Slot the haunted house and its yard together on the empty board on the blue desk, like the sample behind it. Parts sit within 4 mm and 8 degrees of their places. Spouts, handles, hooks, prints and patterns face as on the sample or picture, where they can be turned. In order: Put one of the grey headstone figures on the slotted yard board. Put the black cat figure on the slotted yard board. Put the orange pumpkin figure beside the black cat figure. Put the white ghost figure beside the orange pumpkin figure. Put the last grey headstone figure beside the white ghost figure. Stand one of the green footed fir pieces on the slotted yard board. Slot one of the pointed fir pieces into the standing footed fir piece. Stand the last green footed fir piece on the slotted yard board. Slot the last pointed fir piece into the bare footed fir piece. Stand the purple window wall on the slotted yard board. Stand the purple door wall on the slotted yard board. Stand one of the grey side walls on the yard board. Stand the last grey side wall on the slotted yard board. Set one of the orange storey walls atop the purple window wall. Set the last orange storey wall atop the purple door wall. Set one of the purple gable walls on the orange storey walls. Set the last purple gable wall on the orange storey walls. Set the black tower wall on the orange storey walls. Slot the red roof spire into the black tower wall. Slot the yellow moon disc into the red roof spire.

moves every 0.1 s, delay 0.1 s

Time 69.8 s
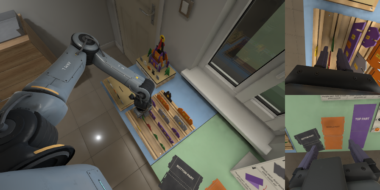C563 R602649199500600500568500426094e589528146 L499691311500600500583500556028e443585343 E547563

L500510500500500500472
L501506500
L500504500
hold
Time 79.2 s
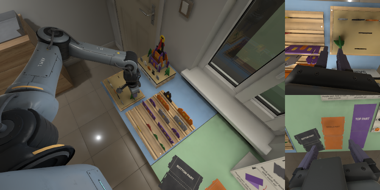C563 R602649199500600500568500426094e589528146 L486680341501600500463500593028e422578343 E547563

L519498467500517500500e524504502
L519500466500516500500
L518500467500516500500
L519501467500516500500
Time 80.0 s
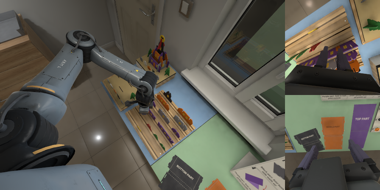C563 R602649199500600500568500426094e589528146 L504681309500600500518500598028e446583343 E547563

L519504467500516500500
L519505467500516500500
L519505467500516500500
L519505466500516500500
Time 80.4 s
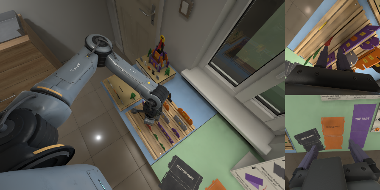C563 R602649199500600500568500426094e589528146 L512682296500600500539500592028e462586338 E547563

L519506467500516500500
L519507467500517500500
L519507467500517500500e534505480
L519507467500516500500e533504479
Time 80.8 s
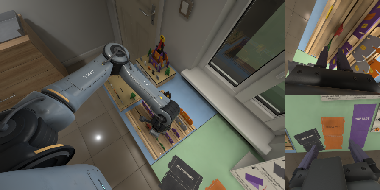C563 R602649199500600500568500426094e589528146 L520685281500600500561500579028e478589330 E547563

L518508469500516500500e529505479
L516508471500516500500e525506479
L512506478500513500500e519503483
L508504486499510500500
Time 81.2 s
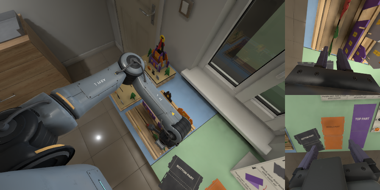C563 R602649199500600500568500426094e589528146 L528688267500600500579500562028e489591321 E547563

L504502494499506500500
L501501498500502500500
hold
hold
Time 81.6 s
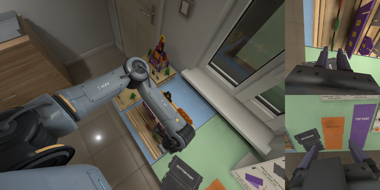C563 R602649199500600500568500426094e589528146 L530689265500600500583500556028e491591319 E547563

L499505501
L499510501
L499513500
L500514500
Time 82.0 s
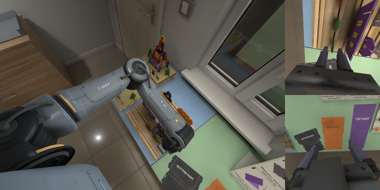C563 R602649199500600500568500426094e589528146 L529692265500600500583500556028e490594319 E547563

L500513500
L500510500500500500472
L500507500
L500504500
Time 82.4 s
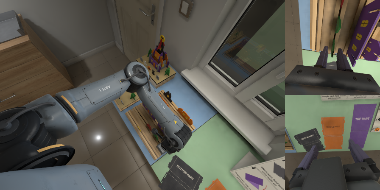C563 R602649199500600500568500426094e589528146 L529698265500600500583500556028e490596318 E547563

hold
hold
hold
hold
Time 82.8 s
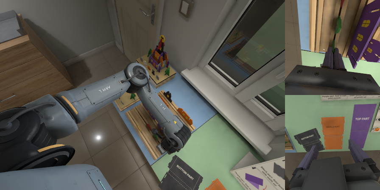C563 R602649199500600500568500426094e589528146 L529698265500600500583500556003e490597318 E547563

hold
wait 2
L500494500
L500487500
L500480500
